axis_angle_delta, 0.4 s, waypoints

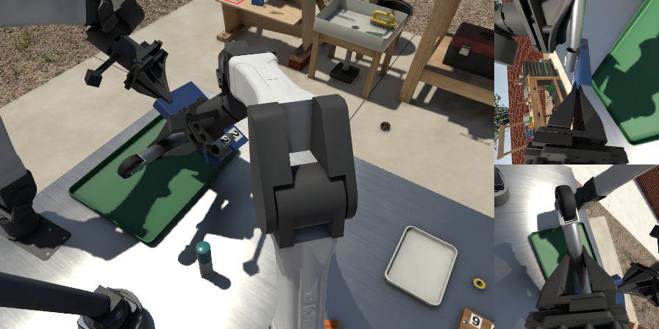R 235 60 187, -40 70 -60, 22 70 68, 22. L 361 139 182, 11 -86 -50, -17 48 -86, 3. Camera -89 -291 653, 59 32 -74, 48 -88 1

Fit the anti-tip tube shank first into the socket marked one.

right position: 0.6 -0.4 -0.1; rotation: 0.26 -0.65 -0.71 0.4; gripper: 1.2
left position: 0.0 0.0 0.0; rotation: 0.03 0.30 -0.95 0.3; gripper: 0.0
